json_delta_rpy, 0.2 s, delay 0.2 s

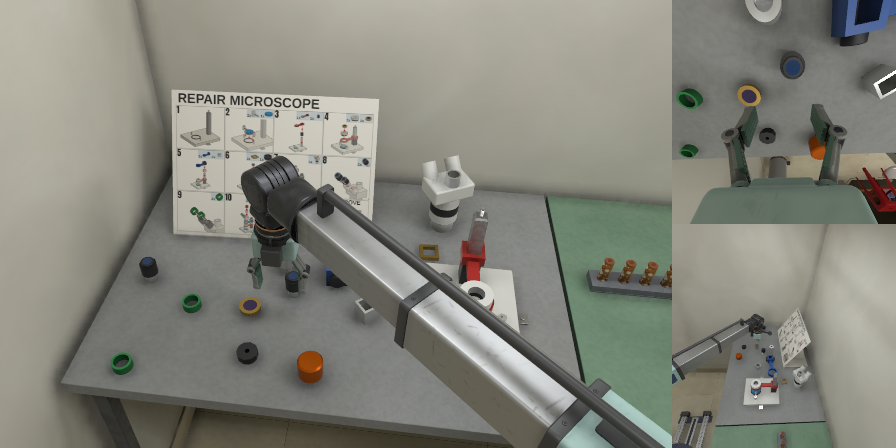R 669 -569 84, 0 -1 -100, -100 1 0, 68. Base. Camera 486 142 891, 9 -73 -67, -99 -12 1

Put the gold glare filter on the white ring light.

{"arm": {"position": {"x": 8.9, "y": 0.2, "z": -14.3}, "rotation": {"roll": 0.1, "pitch": -0.1, "yaw": 0.0}}}
